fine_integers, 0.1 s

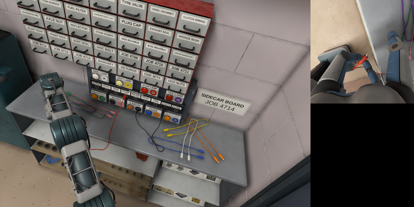R 533 295 828, 1 0 -100, 45 -89 0, 8, tips 0 -13 157, 97 0 156, 0 14 157, -109 0 150. Base. Camera 43 -232 1644, 70 12 -70, 30 -94 14
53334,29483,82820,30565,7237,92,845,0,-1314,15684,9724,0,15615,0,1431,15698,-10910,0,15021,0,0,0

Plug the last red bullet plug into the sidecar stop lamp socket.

53379,29494,82785,30566,7242,64,0,0,-153,15086,9698,0,15627,0,-293,14771,-10880,0,15036,5087,1,1
